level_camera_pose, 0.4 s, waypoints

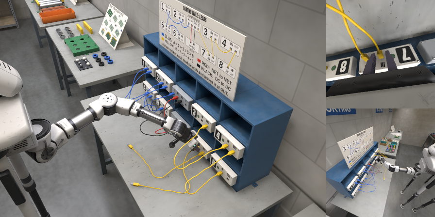R 176 1088 1042, 46 85 26, -49 0 87, 28. Base. Camera 1173, 0 62 78, 100 0 0
R544772511546585526451500587028 B500500500

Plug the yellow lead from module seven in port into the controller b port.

R542770509545585526451499587028
